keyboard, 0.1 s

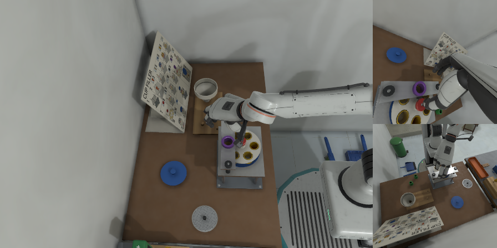R 57 930 570, 11 99 13, -80 1 59, 99, tips 21 5 176, 34 124 178, 9 126 178, -14 57 93, -30 55 84. Base. Camera 1173, -8 84 54, 100 10 0

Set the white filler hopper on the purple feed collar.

> a5 f1 w23 k1 q2 z24 thumb 0 -4 0 index 0 3 0 middle 0 5 0
